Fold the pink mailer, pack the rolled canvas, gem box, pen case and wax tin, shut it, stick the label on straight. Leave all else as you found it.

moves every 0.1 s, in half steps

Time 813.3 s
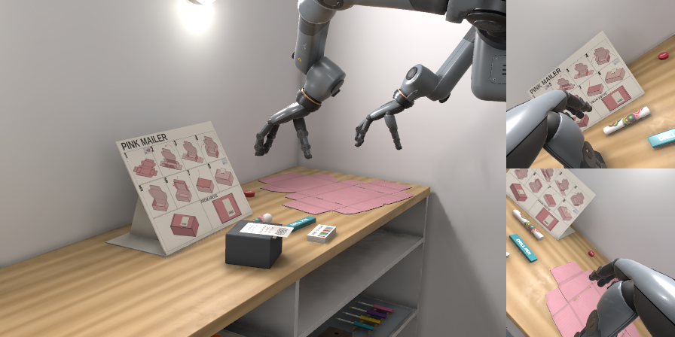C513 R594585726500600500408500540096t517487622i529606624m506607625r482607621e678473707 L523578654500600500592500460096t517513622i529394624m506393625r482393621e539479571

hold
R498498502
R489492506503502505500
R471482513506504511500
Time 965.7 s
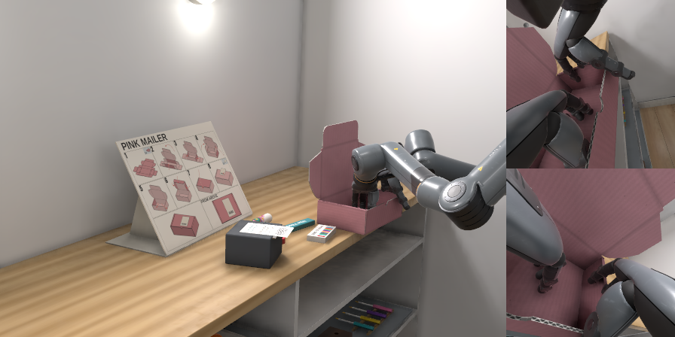C513 R602626717508599515441493581084t519469613i528600624m506539565r487548616e697606703 L586633693507600499495500400082t514499625i528401625m506400623r483400621e616592590

R507540505493486495500m500504504r500504499
R505542507493488495500i500497500r500502499
R504542509493490495500i499493502m500503501r500499500
R504542509491494494500i499493502m500502500r500496501 Li500501500
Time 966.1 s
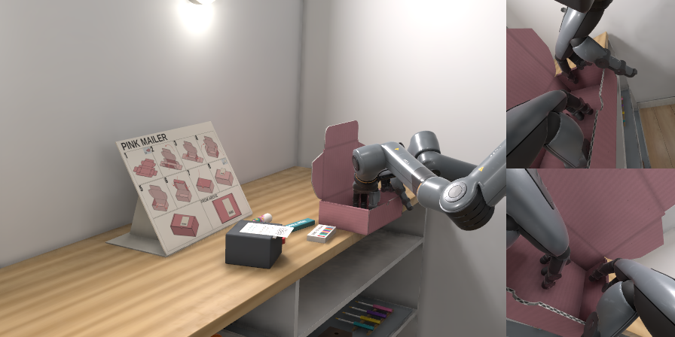C513 R602626716506598517434492574086t519469613i529601623m506542566r487552615e701607704 L586633693507600499494500400084t515501625i528401625m506399623r483400621e616592590

R504542509491498494500m500500499r501494500 Lt502504499
R502542511i500498500m500499499r501493500 Lt501502500i500501500
R503544509i500499500m500497500
Rr501493499 Lt501502500
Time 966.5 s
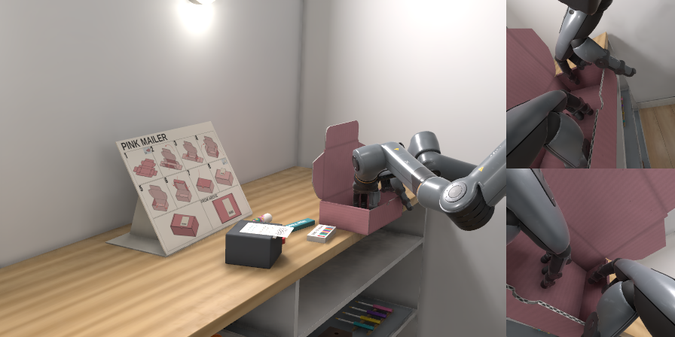C513 R602627717507598518432492573083t519469613i528597624m506540563r487549617e701607705 L586633693507600499494500400085t515501625i528402625m506399623r483400621e616592590

Rm500499503r501494498
Rm500501504r500494497
Rm500503504r500496496 Lt501503499
R507540505m500505503r500498497 L496520499t501500500i500503500m500505502r501508500
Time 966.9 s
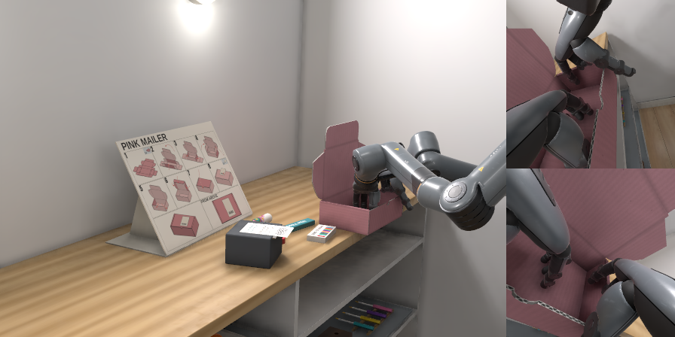C513 R602627717507598517432492573082t519469613i528597625m506538564r487549617e701607705 L586633693507600499494500400085t515502625i528402625m506399623r483400621e616592590

R505528505m500506502r500499497e508500510 L491516503t501489501i499509501m500509502
R503514505m500506502e502496525 L487510506t502475501i499515501m500512502
R503494507r500495496e496492532 L484502507t502467500i499518501m500514501
R503470507m500502502r501491495e492486535 L484486507t502474498i499514500m500513501r500502500
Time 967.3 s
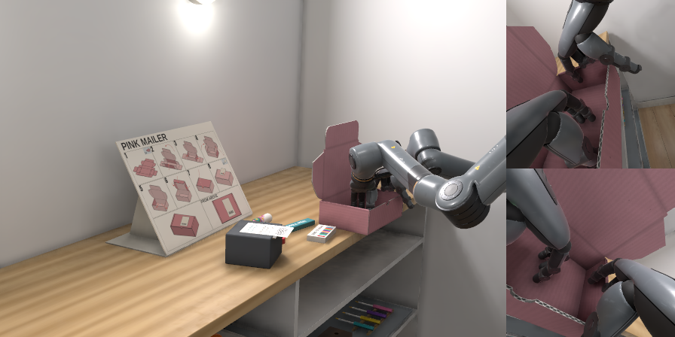C513 R603625717509598515433495574085t519469613i528597625m506544566r487548614e700606710 L584632694508600497494498400046t517476626i527419627m506409624r483408621e615592591

R506444501m500498502r501490495e482480542 L489450504t501483496i499510499m500511500r500504500
R512430500496498499500m500496499r500499501e485480538 L496414499t499507498i499506498m500516500r501515500
R528448527494490501500r500504503e516490535 L497408491501504504500r501515500
R523478533494490501500m500498498r500506504 L497446491501506504500r501514500
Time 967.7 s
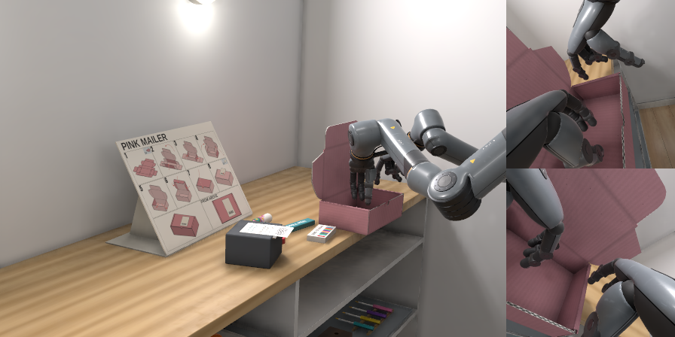C513 R607613721508599512430497571083t519469613i528597625m506541565r487546614e699603718 L583616693506600497492498400033t517476623i526427625m506426624r485422621e611587592

hold
R499502504 L500502502
hold
Lr500501500
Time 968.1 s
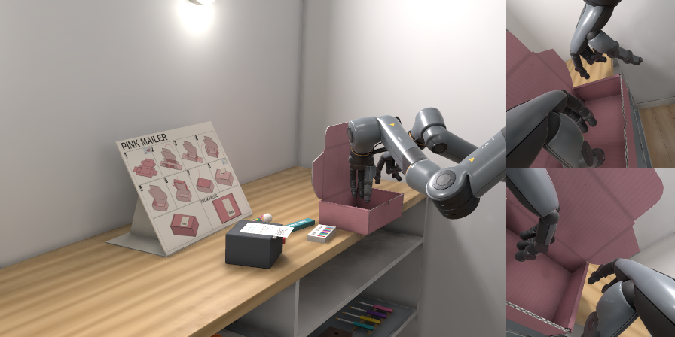C513 R607613721508599511429498571083t519469613i528597625m506540565r487548616e701603719 L583615693506600496492497400035t516479623i526427625m506427624r485427621e610586591

hold
hold
hold
hold
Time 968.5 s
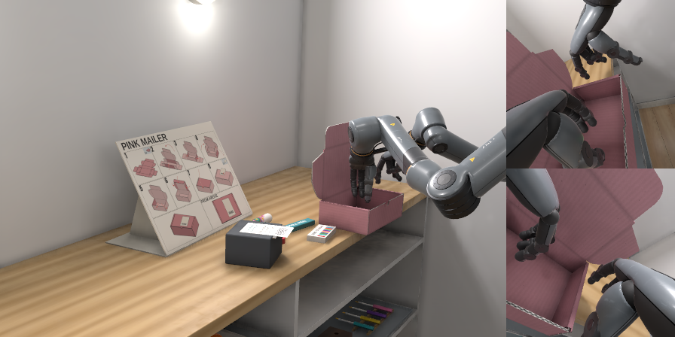C513 R607613722508599511429498571083t519469613i528597625m506540565r487548616e701603719 L583615693506600496492497400035t516479623i526427625m506427624r485427621e610586591

R508486514504494503500 L499478496506504503500
R518476534505486507500 L498460489513510508500
R535480563499478508500 L487470473515524517500
R549490588493474505500 L475490457516538525500
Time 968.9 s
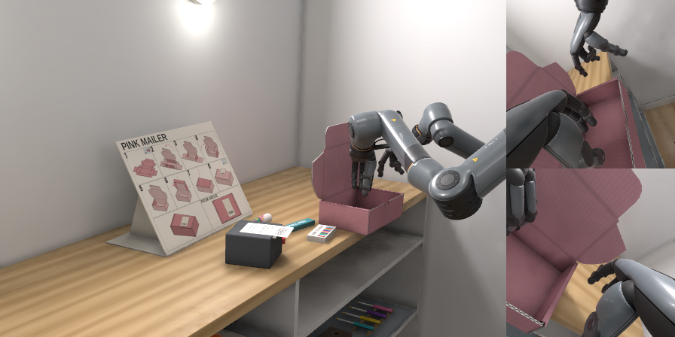C513 R612610732502599512421495561083t519469613i528597625m506540565r487548616e708602724 L580610689497600505478505402035t516479623i526427625m506427624r485427621e610585587

R555494599489472504500 L468500450517544529500
R555496599489472504500 L467502447517544529500
R556496597489472504500 L467502447517544528500
R553494591491474504500e568476530 L470502452516542525500
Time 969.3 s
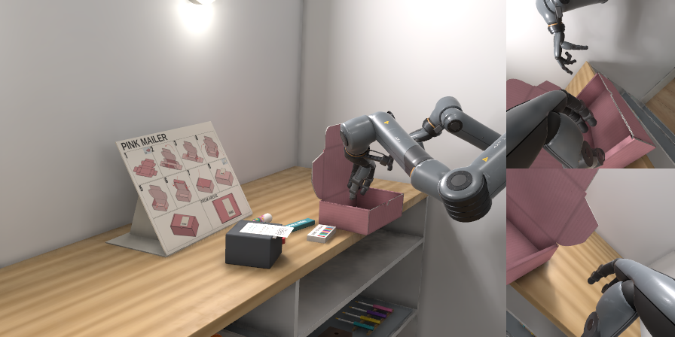C513 R622609751498600504411497546083t519469613i528597625m506540565r487548616e726600731 L574610680482596520450509414035t516479623i526427625m506427624r485427621e611583576

R532496557493482503500 L481502470509526516500
R511500520498494500500 L494502489503508507500
R500500502
L498500500500500500500
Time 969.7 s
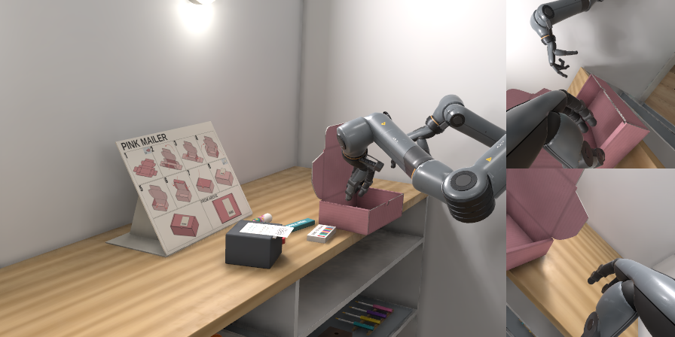C513 R626608758497600502408497539083t519469613i528597625m506540565r487548616e731598734 L571610676477594527440508421035t516479623i526427625m506427624r485427621e612583573

hold
hold
hold
R500500498
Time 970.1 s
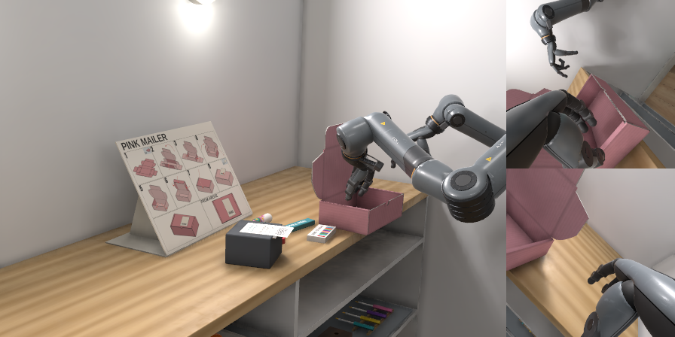C513 R626608758497600502408497539083t519469613i528597625m506540565r487548616e731598734 L571610677477594527440508421035t516479623i526427625m506427624r485427621e612583573

R502500498 L500502502
hold
L500500500
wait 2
Rt497523510i500503500m500509537r497539507
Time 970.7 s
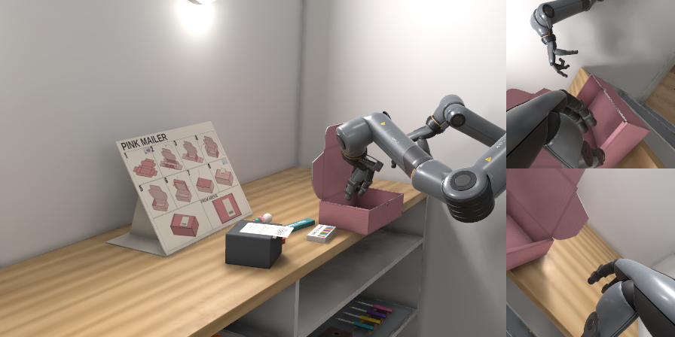C513 R627608758497600502408497540083t519469613i528597625m506540565r487548616e732598734 L571610677477594527440508421035t516479623i526427625m506427624r485427621e612583574

Rt498519509i501508499m500556560r495553506
Rt498515507i501509499m500568554r495551503
Rm500560524
Rr499511498
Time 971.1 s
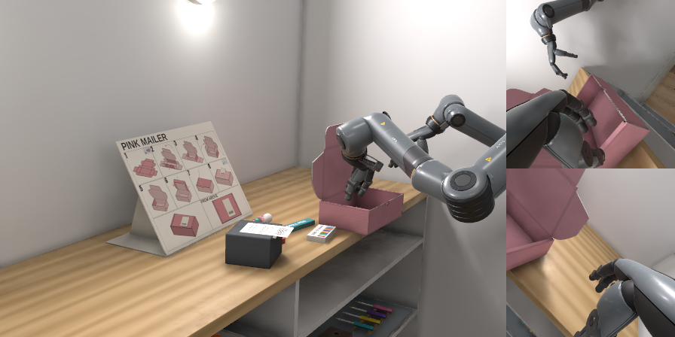C513 R627608758497600502408497540095t517488622i529606624m506593626r483600623e732598734 L571610677477594527440508421035t516479623i526427625m506427624r485427621e612583574

R500500498t500499500m500507499
hold
hold
hold
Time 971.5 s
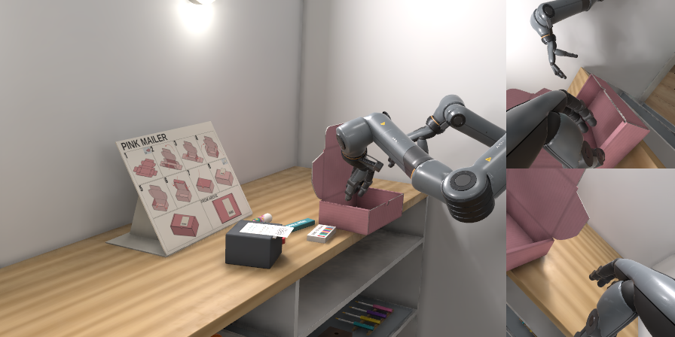C513 R627608757497600502408497540096t517487622i529606623m506607625r482606621e732598734 L571610677477594527440508421035t516479623i526427625m506427624r485427621e612583574

L498526500500502500500
L498552500
L500556500500502500500
L500546500
